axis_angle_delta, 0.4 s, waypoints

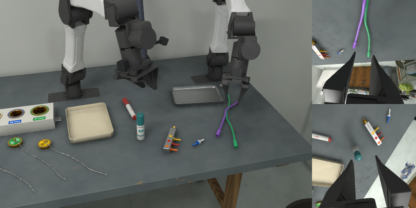R 372 -66 1008, 17 16 -97, 78 58 23, 47. L 386 220 913, 37 -24 -90, 51 86 -2, 35. Camera 1262 -276 1537, -81 21 -55, 25 97 1

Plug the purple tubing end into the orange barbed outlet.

right position: 2.2 7.6 -12.1; rotation: -0.64 0.02 0.77 27.2
left position: 2.6 -4.7 -2.6; rotation: 0.52 0.75 -0.42 15.3
